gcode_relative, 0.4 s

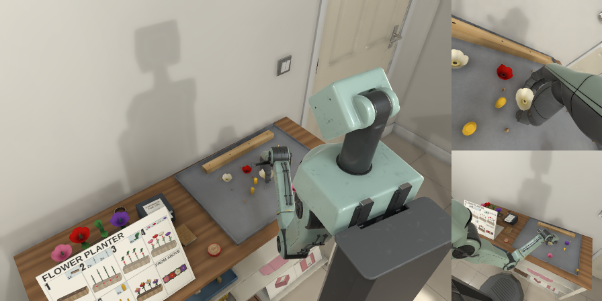R 639 -191 23, 0 0 -100, 93 -37 0, 52, tips 20 20 148, 31 91 150, 8 92 149, -13 49 76. Base. Camera -337 438 1215, 68 -30 -67, -41 -91 -1

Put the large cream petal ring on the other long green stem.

G91 G1 X-0.1 Y0.0 Z19.9 A0.0 B0.0 C0.0 S48.2
M100 (ring) 0.0 0.5 -1.3
